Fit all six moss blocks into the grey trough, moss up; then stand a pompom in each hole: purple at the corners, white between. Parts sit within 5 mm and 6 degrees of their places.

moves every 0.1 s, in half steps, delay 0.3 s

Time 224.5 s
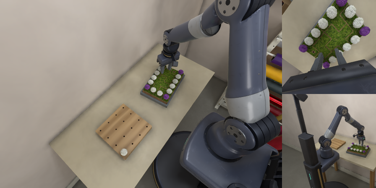C559 R533668387500600502412501452041e558544338

R442498379
R441498377
R442500379
R440500379496500501500
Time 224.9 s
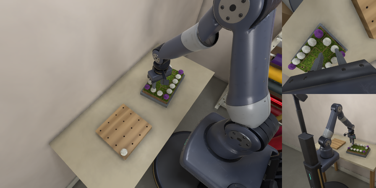C559 R520668361500600502412501452041e551539325

R438500376
R441500377
R441500377
R439498378
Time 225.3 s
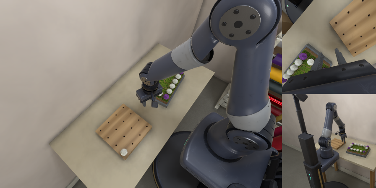C559 R506668334500600501412500452041e544537311

R438500376
R440502381
R447508394
R456516412
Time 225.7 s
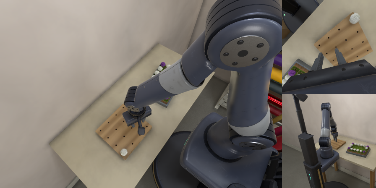C559 R493668307499600501412500452041e537538297

R470526443
R485530471
R495522491
R499510498
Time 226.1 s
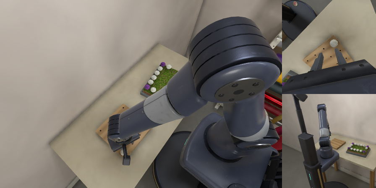C559 R481670284499600501412500452041e530542285

R500504500
hold
hold
hold
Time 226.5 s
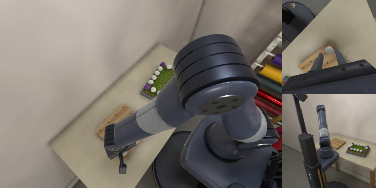C559 R479675280499600500412499452041e526545283

hold
hold
R503500503
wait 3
R500508500
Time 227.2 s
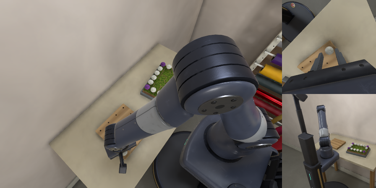C559 R479675280499600500412499452041e526545283

R500520500
R500528500
R500526500
R502518499
R503508501
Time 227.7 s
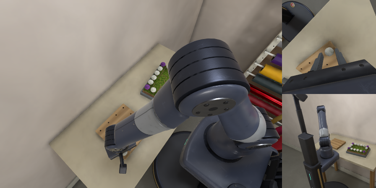C559 R479678280499600500412499452041e524547283

R503502501
hold
R502498499500500500478
hold
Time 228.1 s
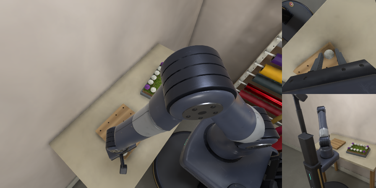C559 R479682280499600500412499452041e521549283

hold
hold
hold
hold
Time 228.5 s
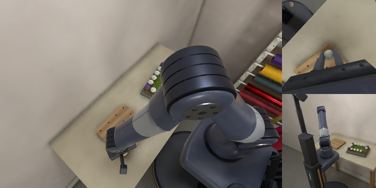C559 R479682280499600500412499452029e521550283

R501482502
R501462502
R504436505
R509420514
R526426540
R543444569
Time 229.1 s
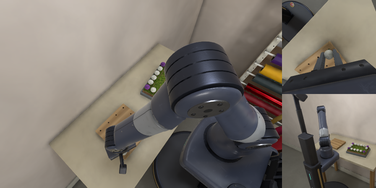C559 R479678280499600500412499452028e524547283

R557470596
R567488611
R569496615
R569498615
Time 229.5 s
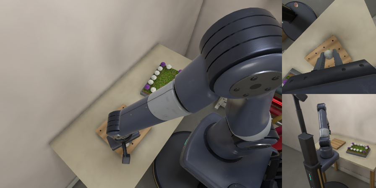C559 R484663289499600500412499452028e536537288

R570500617503500501500
R572502618
R569500615
R570500617
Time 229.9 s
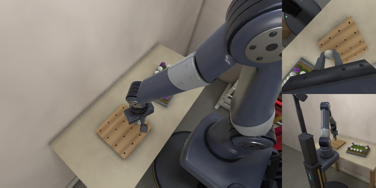C559 R498661313499600499412499452028e545533299

R570500619
R570500619
R570500619
R568500618
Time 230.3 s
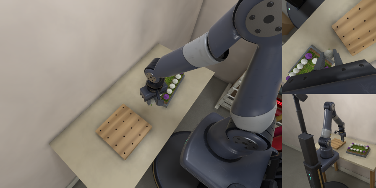C559 R514661338498600500412498452028e553532310

R568500618
R570502619
R570502619
R566506614
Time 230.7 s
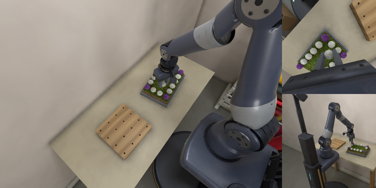C559 R529661364498600500412498452028e559535323

R556518597
R543528574
R526536548
R513538523
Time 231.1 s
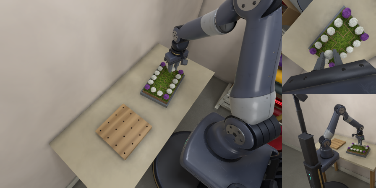C559 R544662389498600500412499452028e565540336

R505528507
R503514501502500499500
R500504500
R499502498
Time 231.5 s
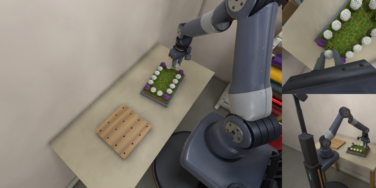C559 R551669400499600500412499452028e567547346

hold
hold
hold
hold
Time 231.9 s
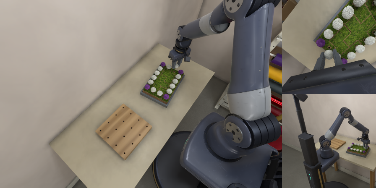C559 R551671400499600501412500452028e567548347

hold
R499500498
hold
hold
R501498497
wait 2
R499502498
R499506498
R502508499
R502508499
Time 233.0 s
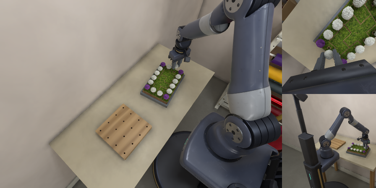C559 R551671400499600501412500452028e567548347

R500508500
R500508500
R502508499
R501510497
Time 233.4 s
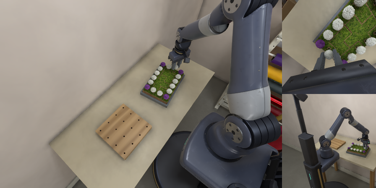C559 R551673400499600501412500452028e566549348

R501510497
R500508500
R500508500
R499508498
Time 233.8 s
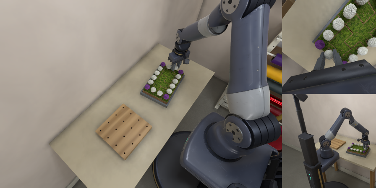C559 R551675400499600501412500452028e566550349

R501510497
R502508499499500498510
R502504499499500498509
hold
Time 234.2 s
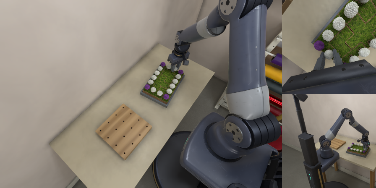C559 R551677400499600501412500452028e565551350

hold
hold
hold
R500482500
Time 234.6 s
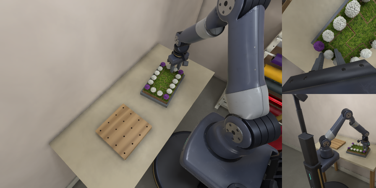C559 R551679400500600501412500452037e565552351

R501462497
R502436495501500502500
R508416486501500502540
R522412466500500500540
R536422444500500500540
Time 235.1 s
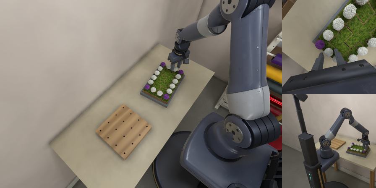C559 R551673400500600501412500452037e566550349

R547440427500500500540
R553454418
R554468416
R551478419
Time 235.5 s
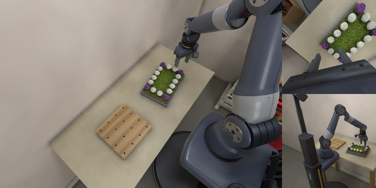C559 R556655391499600502412500452064e571538335

R539488438
R526494460
R512498481
hold
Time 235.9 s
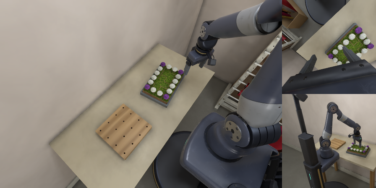C559 R567649374499600502412500452090e578529318

hold
hold
hold
hold
R501500502
